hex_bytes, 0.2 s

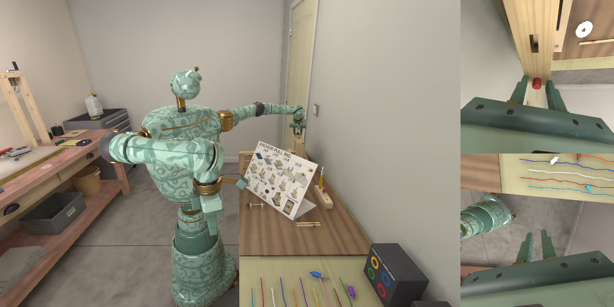R -67 412 439, 0 100 0, 28 0 -96, 17. L 481 543 1522, 18 89 41, -91 0 41, 36. Base. Camera 765, -2 41 91, 100 5 0

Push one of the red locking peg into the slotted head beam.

800800800800800800D8B7D98087BF800800800AC1800800800
